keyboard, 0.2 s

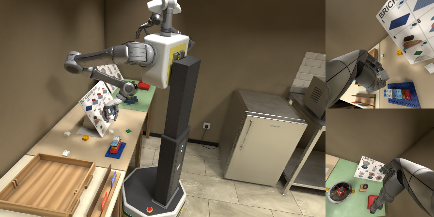R -132 379 1904, 0 100 0, -87 0 49, 104, tips 9 -10 133, 25 112 135, 7 113 135, -11 113 131. L -250 754 1158, 9 96 -26, 95 0 31, 25, tips 15 -29 134, 25 -70 135, 7 -71 135, -12 -46 60. Base. Camera 951, 5 48 88, 99 -11 0

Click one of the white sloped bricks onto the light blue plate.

L> d30 f28 s15 e6 x15
